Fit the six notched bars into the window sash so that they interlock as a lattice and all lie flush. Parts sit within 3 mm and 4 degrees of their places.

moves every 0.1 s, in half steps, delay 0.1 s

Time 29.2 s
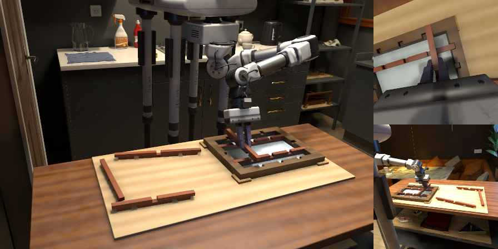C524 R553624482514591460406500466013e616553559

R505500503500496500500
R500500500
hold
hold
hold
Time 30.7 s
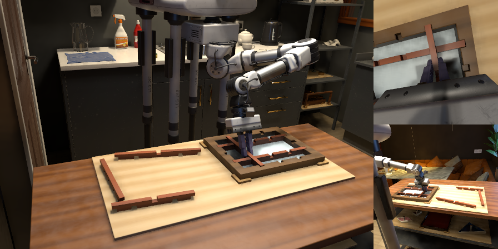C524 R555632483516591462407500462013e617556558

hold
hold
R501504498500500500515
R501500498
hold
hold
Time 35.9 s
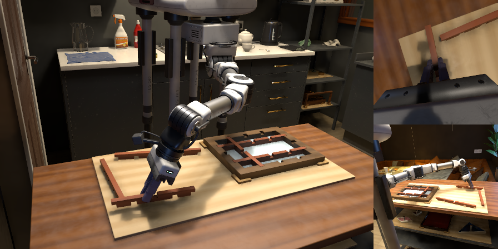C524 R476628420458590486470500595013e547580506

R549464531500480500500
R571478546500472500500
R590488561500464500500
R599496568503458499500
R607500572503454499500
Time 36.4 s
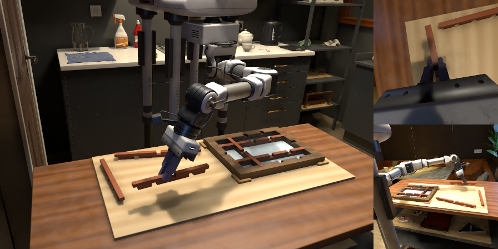C524 R488620427461590479454501589013e571573512

R607502572500454500500
R608502573500456500500
R608502573503456499500
R608500573503454499500e583476586
R608500573500454500500
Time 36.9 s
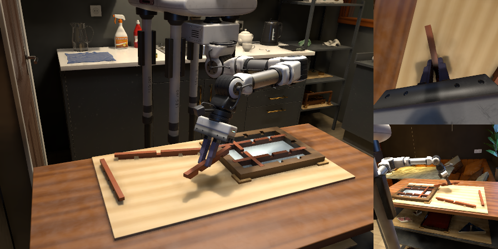C524 R518620448474590464420500560013e600565531

R608500573500454500500
R608500573501456498500
R608500573501456498500
R610500574500454500500
R612500575500454500500
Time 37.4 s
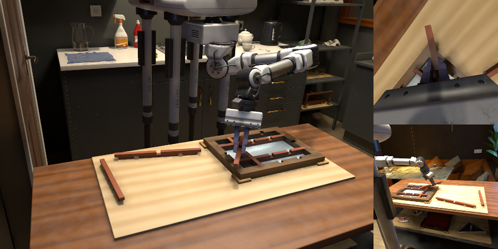C524 R547620468490590457403501523013e617559556

R609502576502454501500
R607506575502454501500
R607512575501456498500
R599516570501460498500
R583516561500466500500
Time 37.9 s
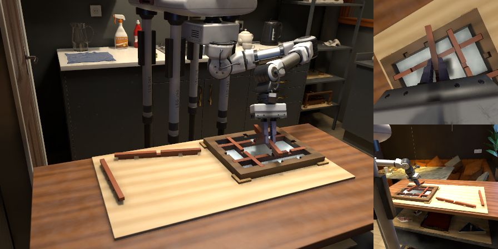C524 R575621488508590456402500481013e625556585

R559514542500474500500
R536510526501484498500
R517504511
hold
R500500500
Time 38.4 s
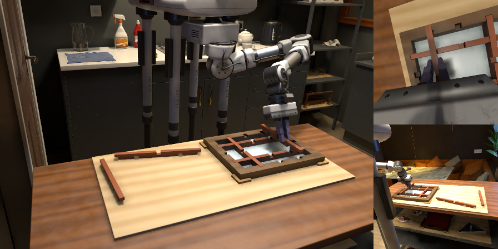C524 R589624498517590459407500462013e626557598

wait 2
R498506499501500503500
R499512497
R499518497
R500522500
R500522500
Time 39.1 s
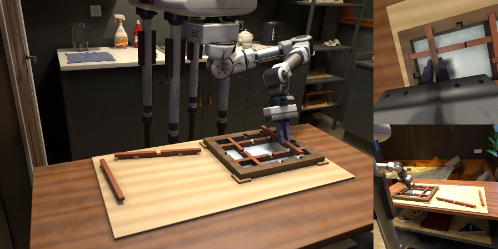C524 R589626498516590460407500462013e626558598

R500522500
R500522500
R500522500
R501520498
hold
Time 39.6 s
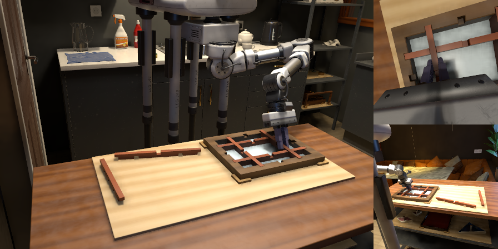C524 R589632498516590459407500462013e627561597

R500510500500500500500
hold
hold
R500504500500500500515
R500500500
hold
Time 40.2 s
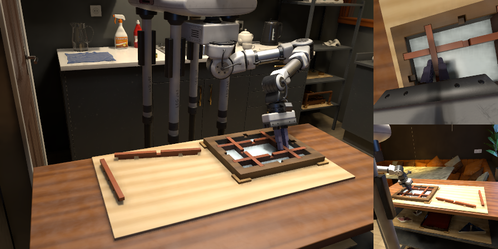C524 R589632498517590459407500462013e627561597

hold
hold
hold
hold
hold
R500480500
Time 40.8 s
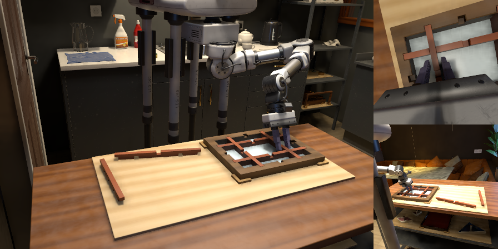C524 R589632498517590459407500462028e627561597

R498460499
R488450498500506500503
R468454496502514501500
R437466490502528501500
R407478486500540500500
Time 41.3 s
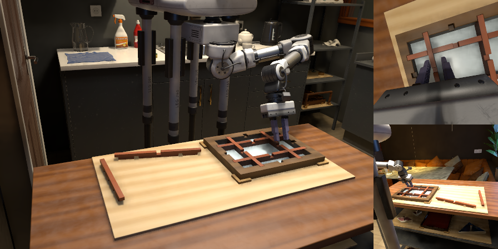C524 R584622497513590459405500469029e626557597

R383490484500550500500
R369498481502558501500
R360502480503560499500
R360500480503560499500
R359500482502560501500
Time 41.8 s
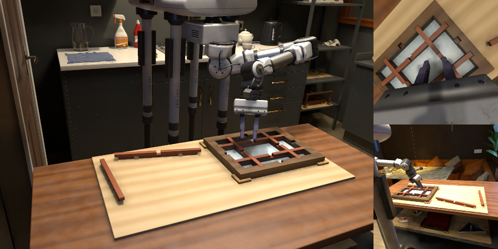C524 R552620493493591458401500517031e624557580

R361500483502562501500
R362500486500562500500
R362500486500560500500
R362502486502560501500
R364502487502560501500
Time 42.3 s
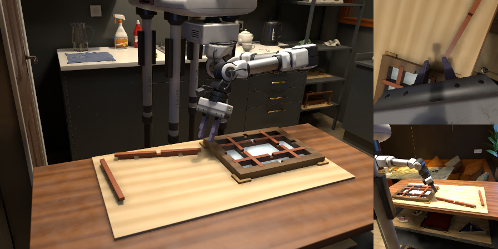C524 R515620489473591469425500567031e614559551

R364508487500560500500
R368514487500558500500
R379518488500554500500
R397520489500546500500
R427516492500532500500
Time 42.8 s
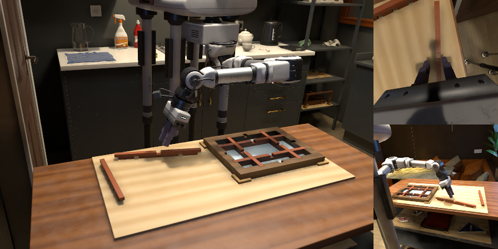C524 R481624486462592488469500595031e592566524

R456512497500520500500
R482506499
R496502500
R500500500499500502500
hold
